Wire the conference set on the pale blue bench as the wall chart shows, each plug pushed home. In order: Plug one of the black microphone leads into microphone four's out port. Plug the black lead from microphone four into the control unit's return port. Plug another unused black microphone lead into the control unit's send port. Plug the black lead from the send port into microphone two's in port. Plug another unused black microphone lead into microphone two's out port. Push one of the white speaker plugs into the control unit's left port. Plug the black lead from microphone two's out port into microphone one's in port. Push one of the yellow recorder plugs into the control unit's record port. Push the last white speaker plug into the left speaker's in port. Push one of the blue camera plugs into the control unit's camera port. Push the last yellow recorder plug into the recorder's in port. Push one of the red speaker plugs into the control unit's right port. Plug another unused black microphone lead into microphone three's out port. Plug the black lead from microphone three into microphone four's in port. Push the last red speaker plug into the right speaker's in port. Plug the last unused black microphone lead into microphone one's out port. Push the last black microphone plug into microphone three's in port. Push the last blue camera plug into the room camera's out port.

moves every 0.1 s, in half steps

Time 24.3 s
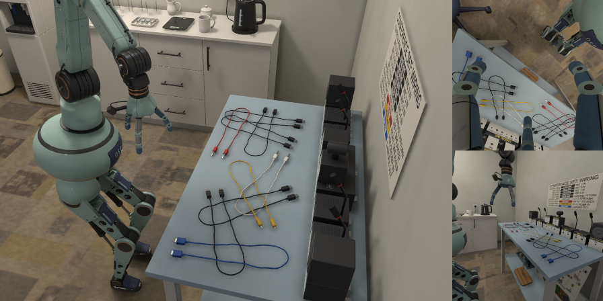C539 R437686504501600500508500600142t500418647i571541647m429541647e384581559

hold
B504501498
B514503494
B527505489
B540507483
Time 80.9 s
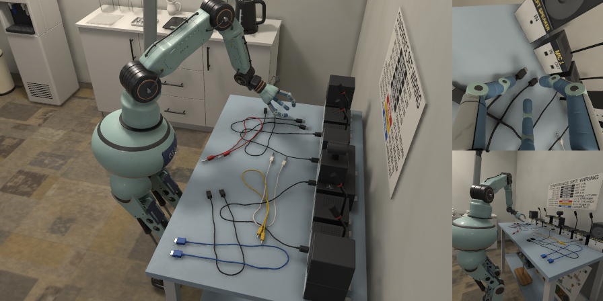C539 R572740626579557479506459409045t500469646i526515646m473515646e493627610

R547510493t500505500i496498500m504498500
R553514494t500501500i499499500m501499500
R541528495500500500500t500505499i494497498m506497498
R520538498t500503501i497498501m503499501
R507536500t500503501i498499501m502499501
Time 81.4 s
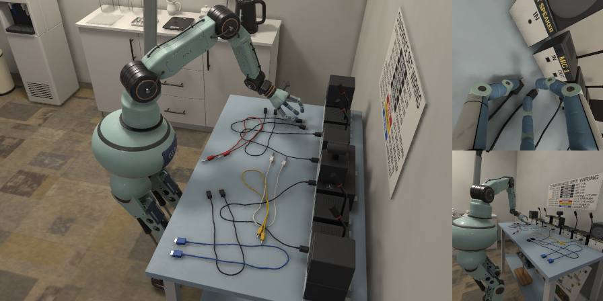C539 R582746624579558479506459409030t500476645i520511645m480511645e498635609

R503528500500500500500t500502501i499499502m501499502
R500520500t500503499i497498499m503498499
R500514500t500508497i490494496m510494496
R500512500t500503499i496498498m504498498
R500514500t500506498i492496497m508495497
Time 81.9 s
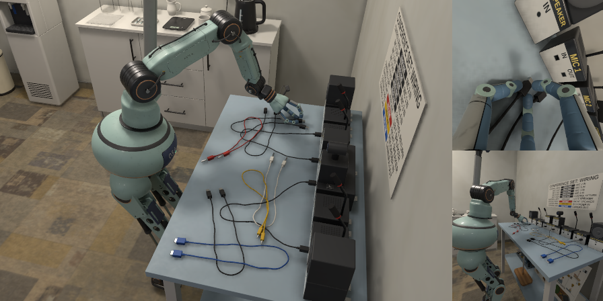C539 R583751624579557479505459409017t500482645i513508644m486509644e500640610

R500512500t500497502i505503503m495502503
Rt500495502m493501503
Ri501500503m493500503
Rm495500501
Rt500495502i495497500
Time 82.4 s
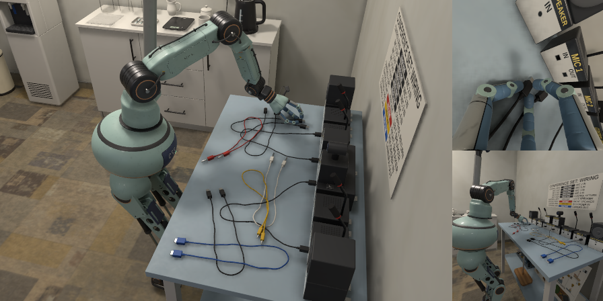C539 R583752624579557479505459409018t500483644i515509647m486511646e500640610

Rt500499501i496498497m501496499
Rt500505499i490494494m508492496
Rt500510496i485491490m515489492
Rt500511495i486492491m515488491
Rm514488491
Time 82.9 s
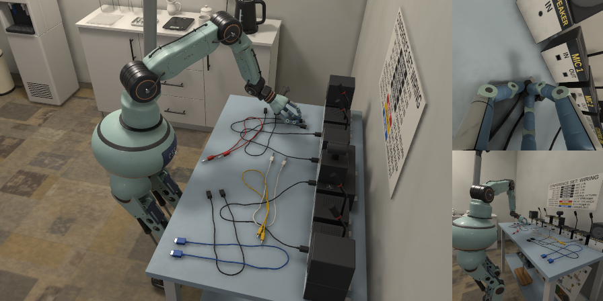C539 R583752624579557479505459409008t500486644i506503642m490510645e500640610

hold
hold
R505502497t500509496i491495495m513489492
R512496496i492496495m512489492
R520488493t500508497i493496496m511489493
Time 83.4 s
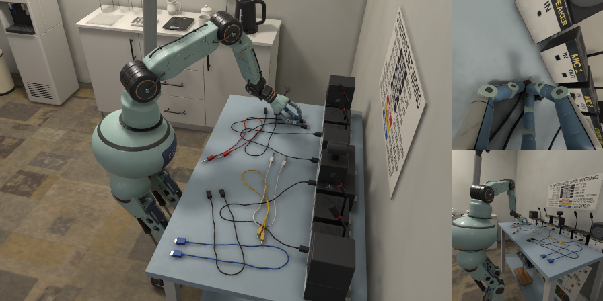C539 R584751624579557479505459409007t500485644i505503642m490510645e500640610

R526478491t500506498i497498499m508491495
R531468492t500504499i500500501m505493497
R536460492t500505498i499500500m507493496
R540454486t500509496i494497497m511490493
R538450478t500510495i494497496m512490492
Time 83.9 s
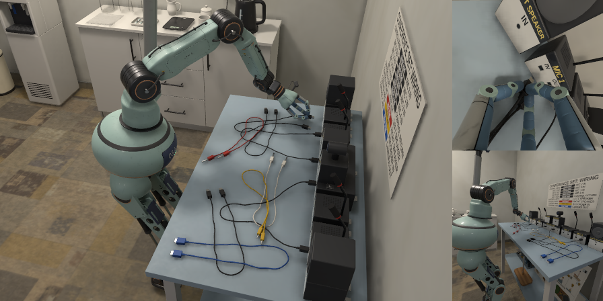C539 R593742621579558479505459409007t500484645i505502642m489509645e501636605

R514456451500500497500t500511495i493496496m513489492
R482472424499498496500
R458488407498498494500
R444500395498500494500
R442510394499500496500t500512495i492496495m514489491
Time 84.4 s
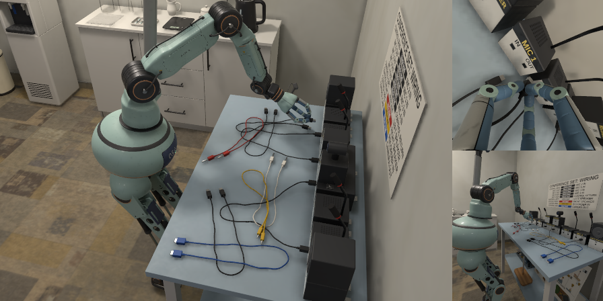C539 R587736600582554479505458409006t500485645i504502642m490509645e500625593

R450514396499500496500t500514493i490495493m516487489
R472520407499500496500t500515492i488494491m518486487
R497524424t500513493i490495493m516487489
R517524448499500498500t500510495i494497496m512489492
R527518469
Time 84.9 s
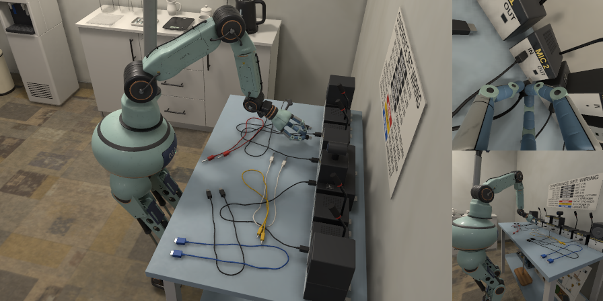C539 R582741578583551480504457410006t500485645i503502642m490509645e503626581

R523512484
R517508493
R510504497
R506502498
R502502499
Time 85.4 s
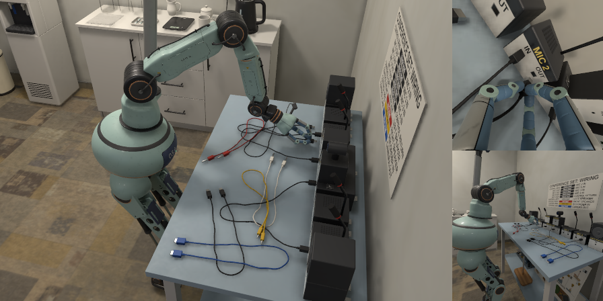C539 R586743575584551479504457410006t500485646i503502642m490509646e505629579

hold
hold
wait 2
R502500499500500497500
R509502499507502485500
R515504497513504476500
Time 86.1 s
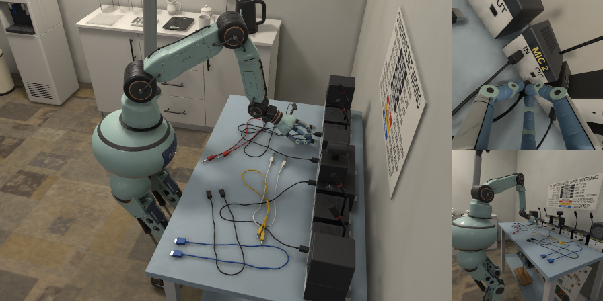C539 R587743575586548480501459409006t500485646i503502642m490509646e506631579

R512502499510502483500t500512494m514487490
Rt500511495i495497497m512488491
hold
hold
hold
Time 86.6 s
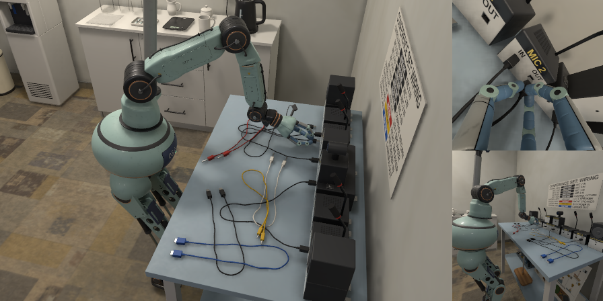C539 R589743575589542481497463407006t500485646i504501642m490509645e508634579

R504500499
R509500499
R510500497
R512500496
R510500497
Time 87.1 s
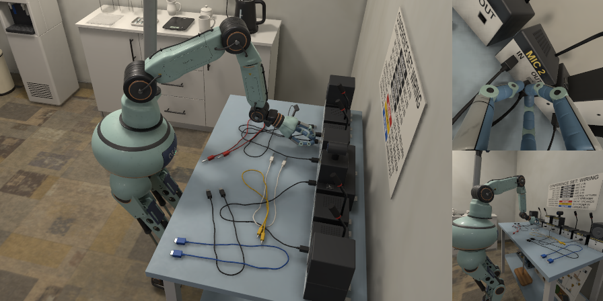C539 R591743574589542481497463407006t500485646i503501642m490509645e508634578

R512500496t500513493i494497496m514487490
Rt500515492i492496495m516486488
Rt500516491i489495493m518484486
Rt500516491
hold
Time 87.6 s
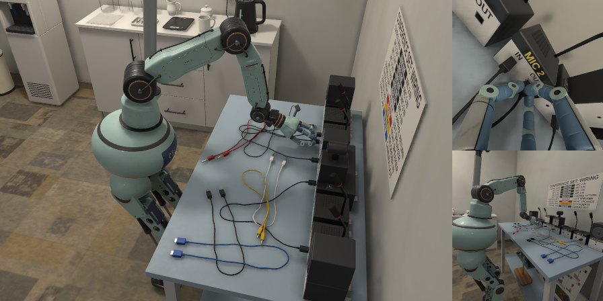C539 R592743574589542481498463407005t500485645i503501641m490509645e508635578

Rt500518489i487493490m521483483
Rt500524485i481489483m528479475
R503502500t500525484i480489482m529479474
R504502499
hold
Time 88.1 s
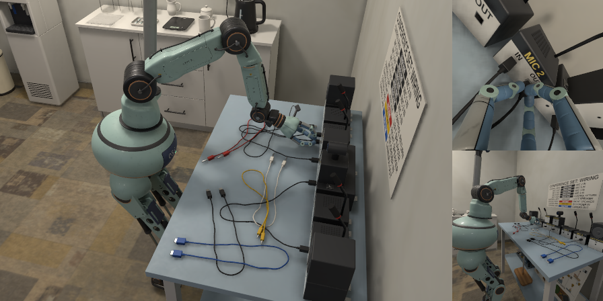C539 R592743574589542481497463407005t500486645i503501641m490509645e508635578

R506502498
R509502499m528478474
R513502498
R517502496
R521502495
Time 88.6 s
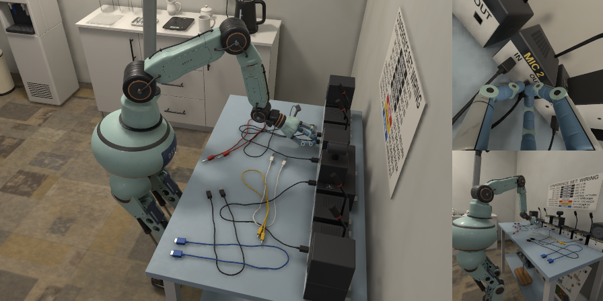C539 R592743574589542481498463407004t500486645i502501641m490509645e508635578

R524502495
R523502494t500524485i479488482m529480475
hold
R517502496
hold
hold
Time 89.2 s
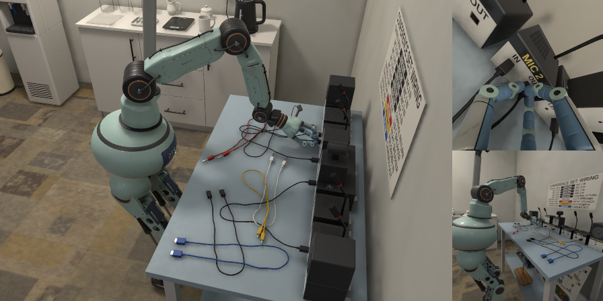C539 R594743573589542481498463407004t500486645i502501640m490509645e509635578

R506504498
R496504501t500519489i484491487m523484482
R496502501t500507497i494497496m508494495
R497502500t500499500i500500499m499500500
Rt500497500i502501500m497501500
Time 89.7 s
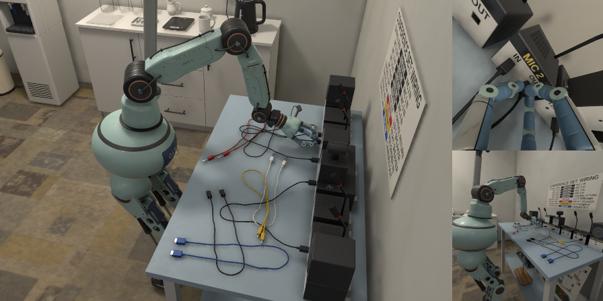C539 R593743574589542481497463407007t500484645i503501641m489511646e509635578

Rt500495500i504502500m496501500
Rt500492500i514508503m492502500
Rt500492501i515509505m492501501
Rt500497501
Rt500498501i509505503m496501501
